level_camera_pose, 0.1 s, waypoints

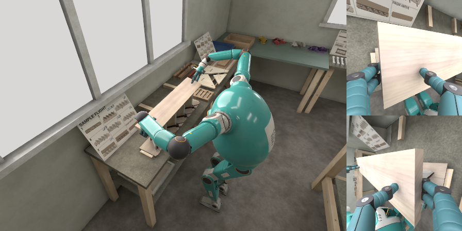R 157 845 1401, -50 68 -54, 23 70 67, 26, tips 0 -20 144, 12 23 147, -12 23 146. L -154 851 862, 3 85 53, 57 -45 69, 66, tips 0 41 145, 12 -43 147, -12 -41 147. Base. Camera 1064, 0 65 76, 100 1 0
R539711600450568446523570567026t500500500i500500500m500500500 L461713466503585553557455569066t500500500i500500500m500500500 B500500500

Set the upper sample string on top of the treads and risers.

R539716599451570448525568568011t500517495i500475489m500475489 L462717465502586550557458570051t500492500i500512499m500511499
